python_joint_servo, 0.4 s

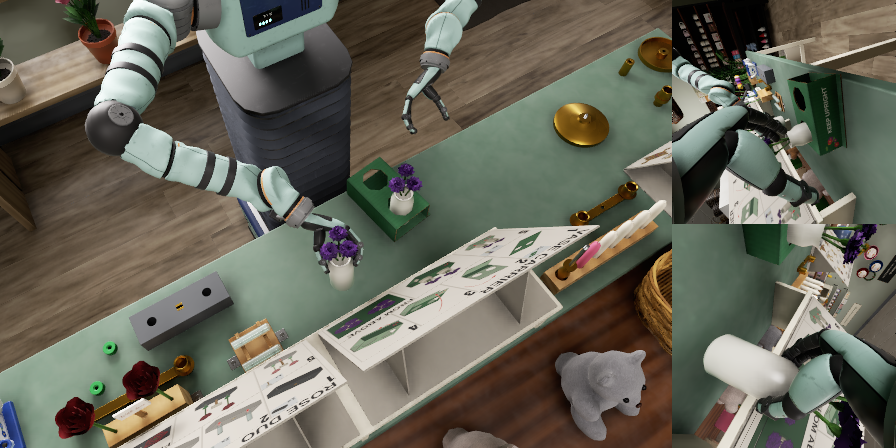R joints 85 59 -105 103 -3 -36 54, 599 -157 1004, 84 -20 -50, 23 97 0, 43, tips 13 11 105, 17 67 105, 3 66 105. L joints 49 87 -73 139 12 -23 8, 402 185 1011, 81 -6 -58, 10 99 4, 70, tips 13 2 105, 18 -80 105, 3 -81 105. Torso joints 316. Base. Camera 969 -357 1962, -42 22 -88, 50 87 -2
right.servo_j([1.485, 1.022, -1.828, 1.799, -0.046, -0.632, 0.950])
right.gripper.move(0.043)
right.move_thumb(0.013, 0.011, 0.105)
right.move_index(0.017, 0.067, 0.105)
right.move_middle(0.003, 0.066, 0.105)
left.servo_j([0.864, 1.522, -1.273, 2.424, 0.208, -0.395, 0.137])
left.gripper.move(0.070)
left.move_thumb(0.013, 0.002, 0.105)
left.move_index(0.018, -0.080, 0.105)
left.move_middle(0.003, -0.081, 0.105)
torso.move(0.316)
base.move(0.000, 0.000, 0.000)

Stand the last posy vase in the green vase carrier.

right.servo_j([1.603, 1.132, -1.869, 2.109, 0.048, -0.733, 0.901])
right.gripper.move(0.028)
right.move_thumb(0.015, 0.040, 0.097)
right.move_index(0.017, 0.048, 0.102)
right.move_middle(0.004, 0.055, 0.103)
left.servo_j([0.883, 1.536, -1.275, 2.437, 0.226, -0.397, 0.137])
left.move_index(0.018, -0.080, 0.106)
torso.move(0.311)
